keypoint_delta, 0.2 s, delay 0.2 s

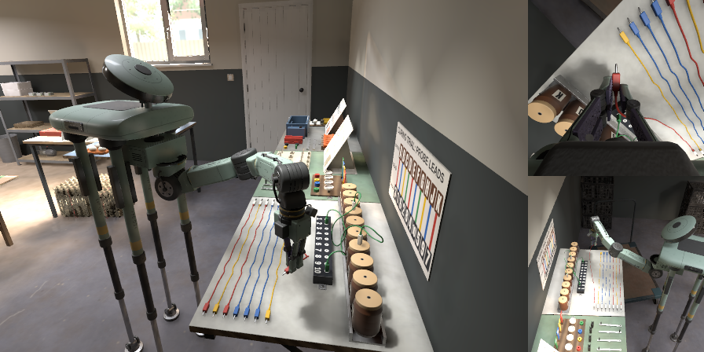R 59 524 674, 1 100 1, -64 0 77, 11. Base. Camera 1501, -1 38 93, 100 3 0

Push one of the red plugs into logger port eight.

R506461515527495522550495511 B500500500
